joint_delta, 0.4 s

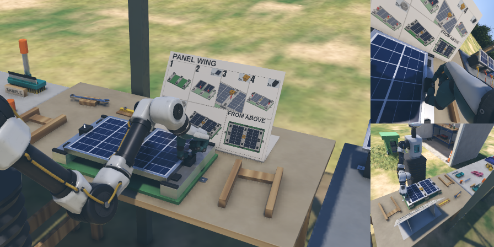R joints 28 22 95 9 -85 20, 554 -394 70, 0 -1 -100, 93 -36 0, 11, tips 18 28 106, 18 63 108, 7 44 63, -9 42 56, -22 41 51. Torso joints 340. Base. Camera -528 -885 811, 80 38 -47, 44 -90 2

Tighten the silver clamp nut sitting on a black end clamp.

R503501506505488502499t500501500i500501500m500500504r500499504l501499503 B500500500
